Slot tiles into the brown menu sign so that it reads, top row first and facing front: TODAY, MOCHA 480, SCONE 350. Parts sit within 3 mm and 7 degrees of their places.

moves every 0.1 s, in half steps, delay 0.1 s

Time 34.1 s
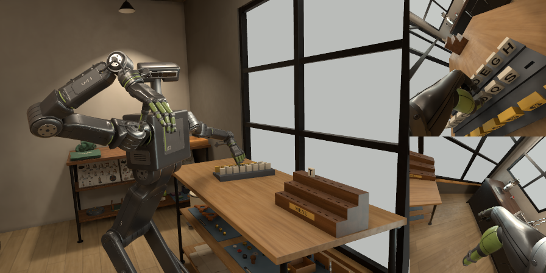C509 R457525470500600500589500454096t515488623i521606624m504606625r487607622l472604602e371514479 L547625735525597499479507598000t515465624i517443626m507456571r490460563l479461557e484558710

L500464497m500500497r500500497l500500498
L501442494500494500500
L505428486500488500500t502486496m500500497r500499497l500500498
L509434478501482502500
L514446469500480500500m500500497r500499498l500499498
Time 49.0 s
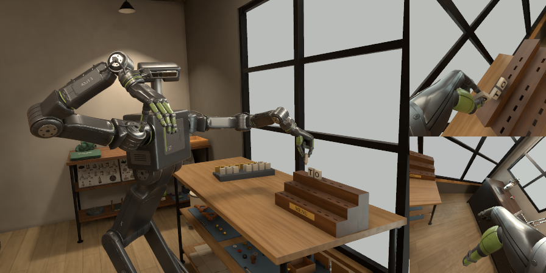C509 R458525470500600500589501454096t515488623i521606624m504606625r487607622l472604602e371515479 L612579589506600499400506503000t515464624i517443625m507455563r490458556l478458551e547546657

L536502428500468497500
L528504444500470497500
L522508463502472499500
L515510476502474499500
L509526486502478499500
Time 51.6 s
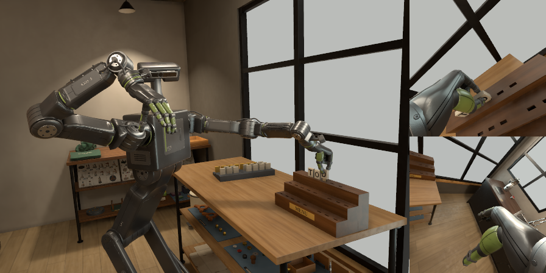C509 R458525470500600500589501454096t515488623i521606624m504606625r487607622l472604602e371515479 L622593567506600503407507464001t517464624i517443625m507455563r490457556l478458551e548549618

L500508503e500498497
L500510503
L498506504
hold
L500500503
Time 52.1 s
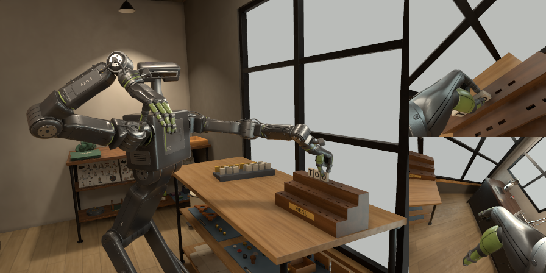C509 R458525469500600501589501454096t515488623i521606624m504606625r487607622l472604602e371515479 L622595567506600503407507464000t517464624i517443625m507455563r490457556l478458551e548550618

L500500503
hold
Lt501491497i501509497
Lt500499500i500502500
L498500504500502500500t500502500i500498500
Lt500504500i500496500
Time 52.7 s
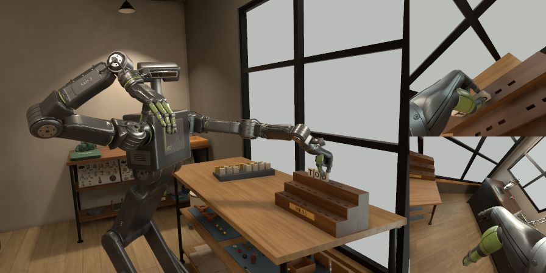C509 R458525469500600501589501454096t515488623i521606624m504606625r487607622l472604602e371515479 L622595567506600503407507464002t516465625i517442626m507455563r490457556l478458551e548550618

Lt500504500
hold
Li499498500m500499503r500501502l500501501
L498492501t499508500i499491500m500501506r500502506l501502505
L498480501499498498500i499492500m500503505r500501504l500501504
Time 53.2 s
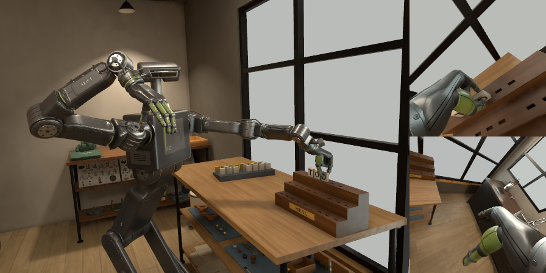C509 R458525469500600500589501454096t515488623i521606624m504606625r487607622l472604602e371515479 L622596567506600503407507465009t516470625i516437626m507455565r490458557l478459551e548550619

L498468501499500498500i499494500m500501504r500501507l500501503
L496458505500506500500m500500506l501502503
L496456515503512500500r500501505l501502503
L496464535504518502500m500500503r500500502
L493474558504524502500m500500501l500500501
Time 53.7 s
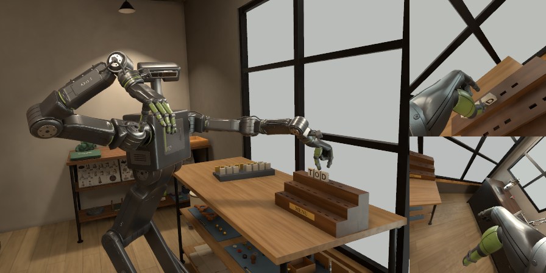C509 R458525469500600501589501454096t515488623i521606624m504606625r487607622l472604602e371515479 L621586568507600503405508471019t515477625i515430626m507456573r490460565l479462558e549547622

L490482583504528502500l500499501
L486484601504532502500e496494621
L483486610504534502500l500499501
L482488613506534501500
L481490612506534501500
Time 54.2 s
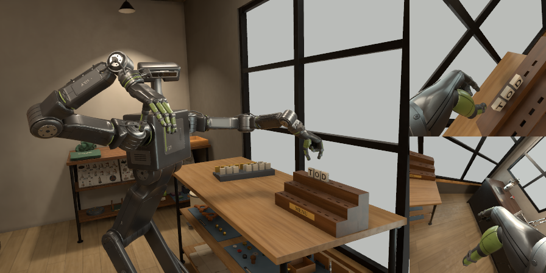C509 R458525470500600501589501454096t515488623i521606624m504606625r487607622l472604602e371515479 L618582593508600506400508500019t515477625i515430626m507457574r490460566l478461559e548546651

L483490610504532502500
L483494610504530502500
L484496605504528499500
L486498591504524499500
L488500571503518500500
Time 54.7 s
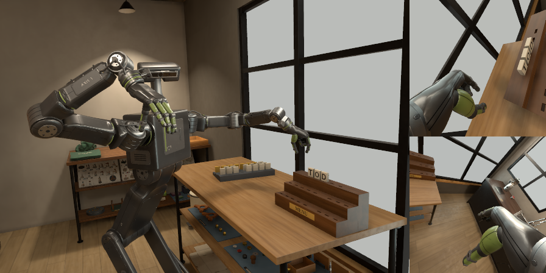C509 R458525470500600500589501454096t515488623i521606624m504606625r487607622l472604602e371515479 L614580623511599509404508529019t515477625i515430626m507457574r490460566l478461559e535544680

L494502545500510500500
L495502524500504500500
hold
hold
L500498500
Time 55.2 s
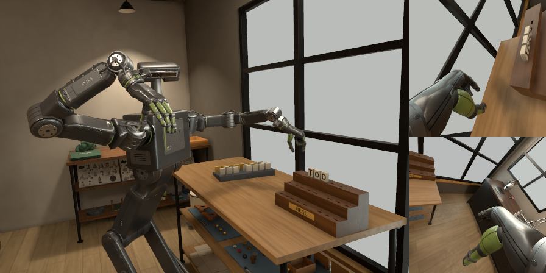C509 R458525470500600500589501454096t515488623i521606624m504606625r487607622l472604602e371515479 L613581632511599509407507535019t515477625i515430626m507457574r490460566l478461559e529543688

hold
B499501499
B493504497
B485510492
B476516487
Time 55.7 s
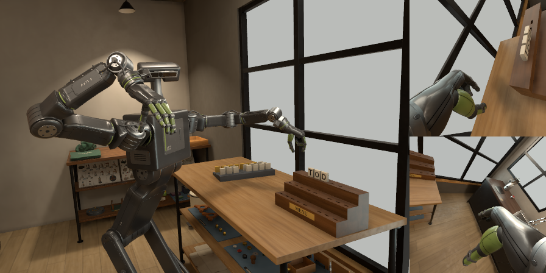C509 R456525470499600501588501453096t515488623i521606624m504606625r487607622l472604602e370515480 L613581632511599509407507536019t515477625i515430626m507457574r490460566l478461559e529543689

B467522483
B460526480
B455530477
B451533474
B448536472
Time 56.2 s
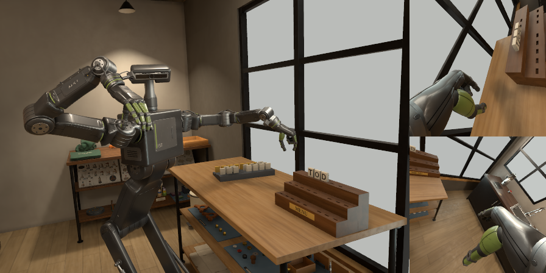C509 R435525493500600500585500447096t515488623i521606624m504606625r487607622l472604602e352515506 L603581642512599508410507543019t515477625i515430626m507457574r490460566l478461559e524543703

B446537472
B446537472
B447536472
B450534473
B454530476
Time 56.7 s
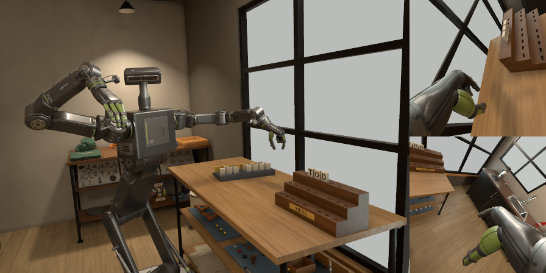C509 R408525526500600500578500438096t515488623i521606624m504606625r487607622l472604602e327515547 L592581655513599507415507552019t515477625i515430626m507457574r490460566l478461559e521543724

B460526480
B467522483
B475517486
B483511491
B492505496
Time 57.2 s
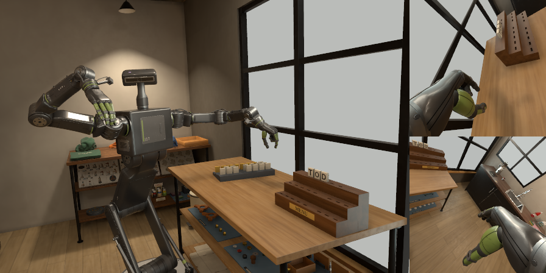C509 R394525549500600500574500432096t515488623i521606624m504606625r487607622l472604602e313515577 L586581665513599505419508558019t515477625i515430626m507457574r490460566l478461559e519543739

hold
hold
hold
hold
hold
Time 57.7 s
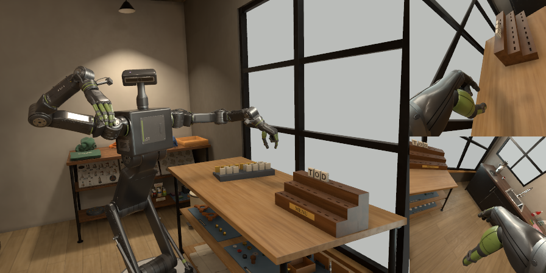C509 R393525548500600501574501432096t515488623i521606624m504606625r487607622l472604602e312515580 L586581664513599506419507558019t515477625i515430626m507457574r490460566l478461559e519543740

hold
hold
hold
L500498510502508499500
L501498524503518498500
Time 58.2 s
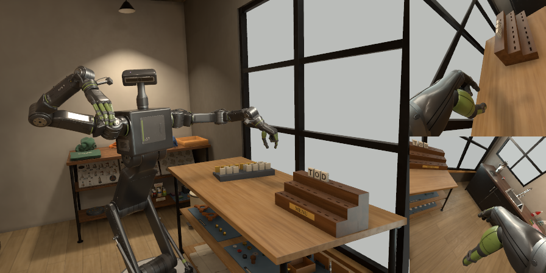C509 R393525549500600500574501432096t515488623i521606624m504606625r487607622l472604602e312515580 L585581665513599506420507559019t515477625i515430626m507457574r490460566l478461559e519543741

L503498548503524498500
L506498571502526499500
L507504590500528497500
L511514602502530496500
L510526607505532496500
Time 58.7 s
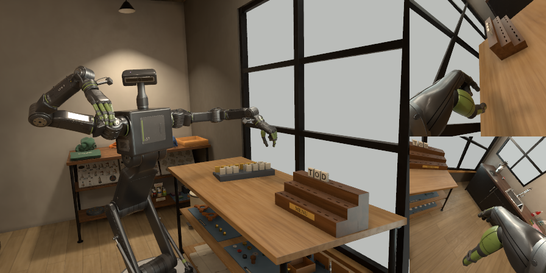C509 R393525549500600501574501432096t515488623i521606624m504606625r487607622l472604602e312515580 L588582683517598505436507577019t515477625i515430626m507457574r490460566l478461559e513541751

L510532607504532495500
L511542604502532496500
L511550604502530496500
L511560604502530496500
L510568600502528496500
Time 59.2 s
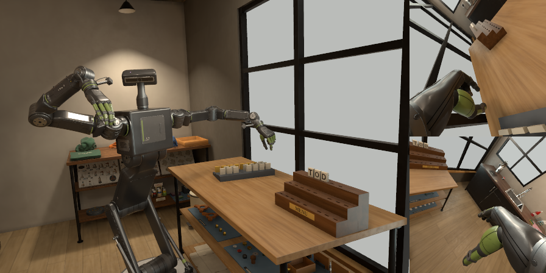C509 R393525549500600500574500432096t515488623i521606624m504606625r487607622l472604602e312515580 L591594712522597502461507592019t515477625i515430626m507457574r490460566l478461559e505538760

L508578581502524496500
L508582561502520496500
L506564538502512496500
L502538519500506497500
L498514507
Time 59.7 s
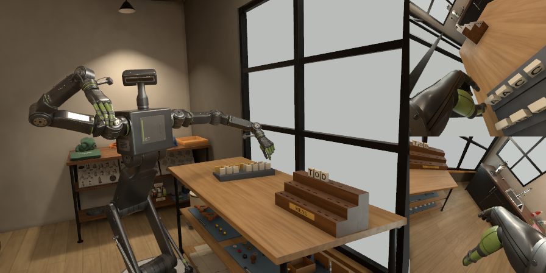C509 R393525549500600500574500432096t515488623i521606624m504606625r487607622l472604602e312515580 L594614730525597499478507597019t515477625i515430626m507457574r490460566l478461559e509544755

hold
hold
hold
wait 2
L500498497
L499498496
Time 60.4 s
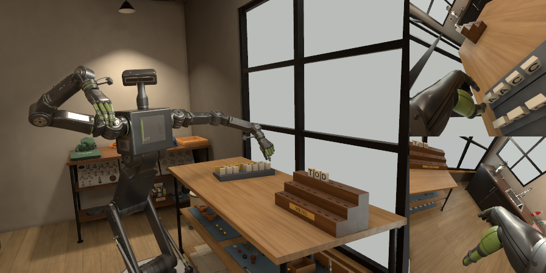C509 R393525549500600500574500432096t515488623i521606624m504606625r487607622l472604602e312515580 L594615731525597499479507597019t515477625i515430626m507457574r490460566l478461559e510545754

hold
hold
L495514496t500494500i500506500
L492532496
L495534496t500494500i500507500
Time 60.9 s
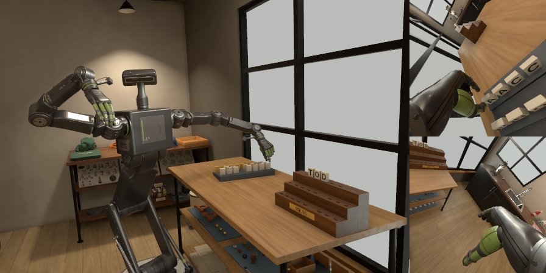C509 R393525549500600500574500432096t515488623i521606624m504606625r487607622l472604602e312515580 L593617730525597498479507597015t515474625i515433626m507457574r490460566l478461559e510545754

L500528500502500499500t499495500i500507500
L499516498t499495500i500507500
L499504498t500495500i501507500
Lt500495500i501507500
L499498498t500499500i501506500
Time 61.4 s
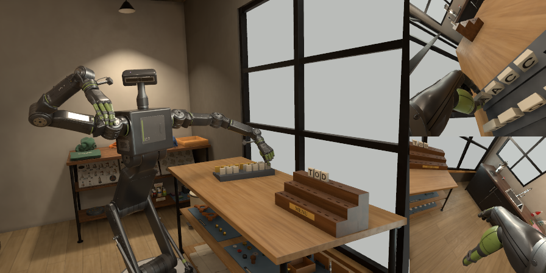C509 R393525549500600500574500432096t515488623i521606624m504606625r487607622l472604602e312515580 L593623730526597499479507598003t515467625i516442626m507457574r490460566l478461559e511548752

Lt501494498i501507497
Lt501488496i502512495m500500497r500500497l501500498
Lt502483494i503514493
Lm500500497r500500497l501499497
L499496498m500500497r500500497
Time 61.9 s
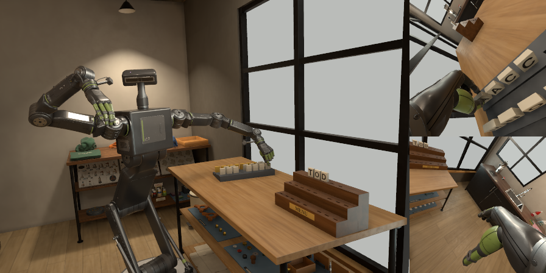C509 R393525549500600500574500432096t515488623i521606624m504606625r487607622l472604602e312515580 L593623730526597499479506598000t515466624i517444626m507456571r490460563l479461557e511548752

L499482498t501486495m500500497l501500498
L499462498500496500500m500500497r500500497l500500498
L498440494498484501500
L498424487500472500500m500500497r500499497l500500498
L501416474500462500500
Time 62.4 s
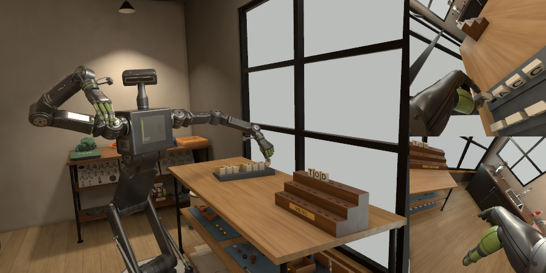C509 R393525549500600500574501432096t515488623i521606624m504606625r487607622l472604602e312515580 L594614729525597501471506595000t514465624i518444626m507456567r490460560l479460554e509544756

L501416462500456500500t503486496m500500497r500499498l500499498
L503424450500454500500
L507436442498456501500
L507444440498456501500m500499499r500499499l500499499
L508450434500454500500
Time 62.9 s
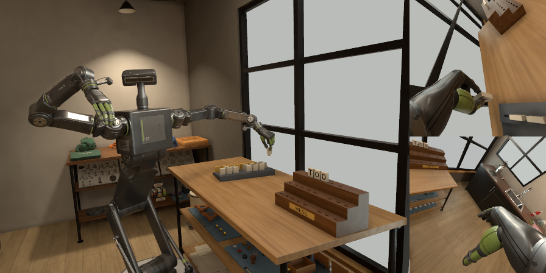C509 R393525549500600500574500432096t515488623i521606624m504606625r487607622l472604602e312515580 L594594717522597511436506576000t515465624i518444626m507456564r490459557l478459552e502535762

L510454430502450499500
L510458433502450499500t504486495m500499499r499499499
L508466441500456500500
L506478455500470500500
L504490475502484499500
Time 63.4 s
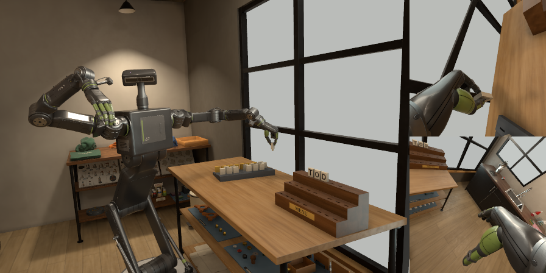C509 R393525549500600500574500432096t515488623i521606624m504606625r487607622l472604602e312515580 L596583700516597519410506543001t515465624i518444626m507455562r490457556l478458551e510542754

L500496490
hold
hold
hold
hold
hold
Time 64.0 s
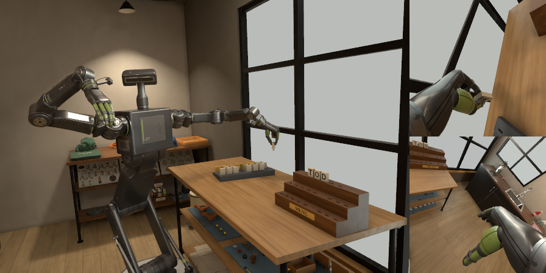C509 R393525549500600500574500432096t515488623i521606624m504606625r487607622l472604602e312515580 L597582698515597520408507539001t516466624i518444625m507455562r489457556l478458551e513544751

hold
L498500501
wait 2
Lt504486496
B503499499
B511496496
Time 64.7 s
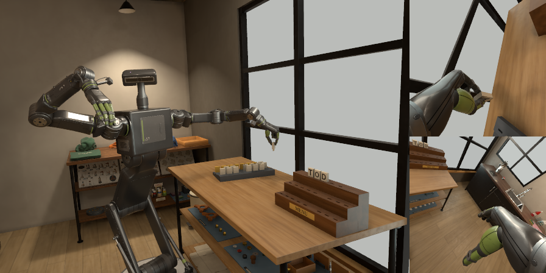C509 R393525549500600500574500432096t515488623i521606624m504606625r487607622l472604602e312515580 L597583698515597520408506539001t516466624i518444625m507455562r489457556l478458551e512544751

B520492493
B529489490
B538486488
B545483485
B550481483
